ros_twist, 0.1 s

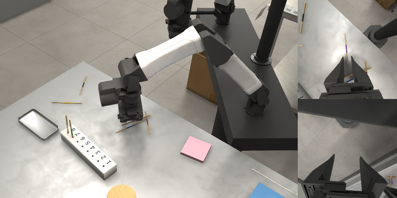R 270 27 106, 4 0 -100, -5 100 0, 75. L 510 295 37, 5 -37 -93, -99 -14 1, 22. Camera 499 1192 885, -5 -73 -68, -100 4 4

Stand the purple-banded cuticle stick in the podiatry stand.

right_twist: {linear: {x: 0.000, y: 0.000, z: 0.000}, angular: {x: 0.00, y: 0.00, z: 0.00}}
right_gripper: {position: 0.075}
left_twist: {linear: {x: -0.006, y: 0.037, z: -0.002}, angular: {x: -0.55, y: -0.10, z: 0.03}}
left_gripper: {position: 0.022}
